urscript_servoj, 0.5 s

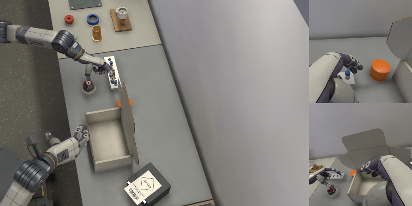R joints 16 54 11 129 87 -68 61, 460 -212 284, 3 85 -53, 100 -4 0, 96, tips 15 -10 124, 21 99 126, 4 104 126, -12 105 122, -28 103 103. L joints 37 33 -37 100 45 -54 58, 625 87 85, 8 -66 -75, -100 -8 -4, 78, tips 15 -2 125, 24 -94 126, 6 -95 125, -10 -40 66, -21 -39 59. Torso joints 625. Camera 488 -866 1503, 20 49 -85, 97 -25 8
servoj([0.2725, 0.9451, 0.1904, 2.2500, 1.5171, -1.1917, 1.0582]) # right
rq_move(0) # right
set_thumb([0.015, -0.010, 0.124]) # right
set_index([0.021, 0.099, 0.126]) # right
set_middle([0.004, 0.104, 0.126]) # right
set_ring([-0.012, 0.105, 0.122]) # right
set_little([-0.028, 0.103, 0.103]) # right
servoj([0.6442, 0.5771, -0.6478, 1.7534, 0.7912, -0.9482, 1.0114]) # left
rq_move(49) # left
set_thumb([0.015, -0.002, 0.125]) # left
set_index([0.024, -0.094, 0.126]) # left
set_middle([0.006, -0.095, 0.125]) # left
set_ring([-0.010, -0.040, 0.066]) # left
set_little([-0.021, -0.039, 0.059]) # left
set_torso([0.625])

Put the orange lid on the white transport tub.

servoj([0.2709, 0.9445, 0.1925, 2.2497, 1.5185, -1.1918, 1.0568]) # right
set_index([0.021, 0.104, 0.125]) # right
set_middle([0.004, 0.105, 0.125]) # right
set_ring([-0.013, 0.105, 0.122]) # right
servoj([1.0140, 0.3508, -0.8006, 1.1509, 1.2548, -1.0436, 0.2172]) # left
rq_move(43) # left
set_thumb([0.015, 0.000, 0.124]) # left
set_index([0.024, -0.095, 0.125]) # left
set_middle([0.006, -0.094, 0.125]) # left
set_ring([-0.010, -0.040, 0.067]) # left
set_little([-0.021, -0.039, 0.060]) # left
